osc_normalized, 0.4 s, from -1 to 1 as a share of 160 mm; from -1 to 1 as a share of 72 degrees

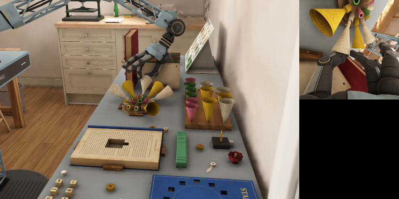R 734 187 914, -56 -23 -80, -69 -40 60, 0, tips 0 -11 176, 30 95 177, 0 9 178, -30 94 177. Base. Camera 830 -1224 1379, -4 92 -38, 100 4 0

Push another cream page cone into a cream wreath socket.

[-0.044, 0.043, -0.036, -0.026, 0.002, 0.007, 0.99, 0.000, 0.000, 0.000, 0.000, 0.000, 0.000, 0.000, 0.000, 0.000, 0.000, 0.000, 0.000, 0.000, 0.000, 0.000]
